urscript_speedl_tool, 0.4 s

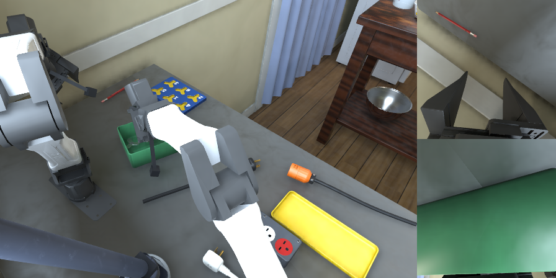R -164 633 609, -27 70 66, -93 0 -38, 22. L -394 528 689, -20 79 58, -51 43 -75, 75. Camera 650, 1 72 69, 100 -2 0

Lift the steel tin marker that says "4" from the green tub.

speedl(in_tool([-0.001, -0.005, 0.001, 0.00, 0.00, 0.00]), a=5) # right
rq_move(180) # right
speedl(in_tool([0.000, 0.000, 0.000, 0.00, 0.00, 0.00]), a=5) # left
rq_move(0) # left
